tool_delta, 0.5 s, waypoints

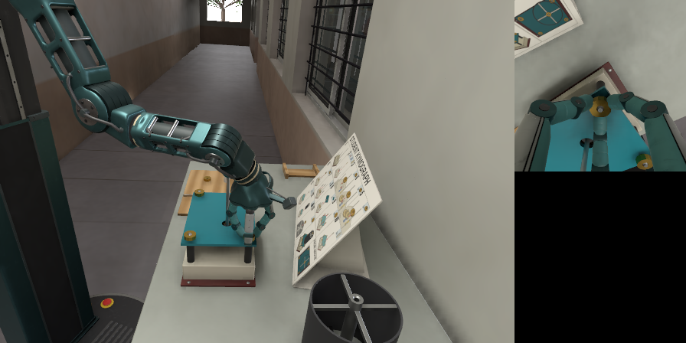R 9 458 604, 0 100 2, -88 1 -48, 19, tips 0 -19 151, 16 9 151, -14 8 151. Base. Camera 586, 3 44 90, 100 -6 0

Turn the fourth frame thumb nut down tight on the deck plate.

R502501500500501510505t500532480i463479468m536479468 B500500500
